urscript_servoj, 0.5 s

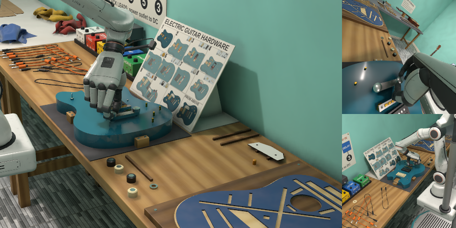R joints 0 5 120 -61 100 109, 418 -129 860, -3 -3 -100, -62 -78 4, 13, tips 24 42 154, 25 91 157, 9 62 105, -14 58 93, -30 56 85. Torso joints 381. Base. Camera -66 -1515 1520, 40 82 -41, 90 -43 2
servoj([0.0085, 0.0912, 2.0906, -1.0605, 1.7392, 1.9003])
rq_move(231)
set_thumb([0.024, 0.042, 0.154])
set_index([0.025, 0.091, 0.157])
set_middle([0.009, 0.062, 0.105])
set_ring([-0.014, 0.058, 0.093])
set_little([-0.030, 0.056, 0.085])
set_torso([0.381])
set_base([0.000, 0.000, 0.0000])

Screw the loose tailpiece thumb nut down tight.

servoj([-0.0448, -0.0360, 2.2322, -1.0962, 1.6163, 1.8276])
rq_move(232)
set_thumb([0.024, 0.043, 0.154])
set_middle([0.009, 0.062, 0.104])
set_ring([-0.015, 0.058, 0.094])
